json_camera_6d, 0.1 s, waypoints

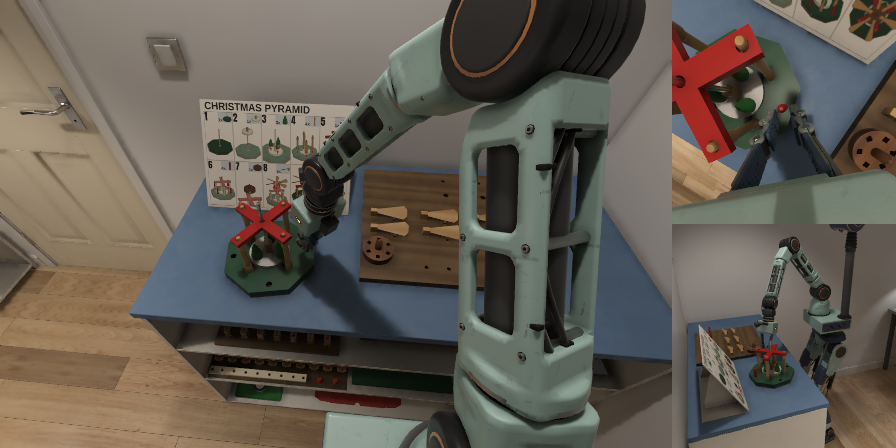R -66 42 774, -19 48 86, 77 -47 43, 22. Base. Head 5 48. Camera 680, 0 -67 -74
{"arm": {"position": [-0.066, 0.042, 0.774], "rotation": [-0.607, -0.745, 0.277, 0.771, -0.468, 0.431], "gripper": 0.022}, "base": [0.000, 0.000, 0.000], "head": [0.089, 0.839]}

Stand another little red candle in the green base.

{"arm": {"position": [-0.054, 0.044, 0.760], "rotation": [-0.607, -0.745, 0.278, 0.772, -0.467, 0.431], "gripper": 0.022}, "base": [0.000, 0.000, 0.000], "head": [0.089, 0.837]}
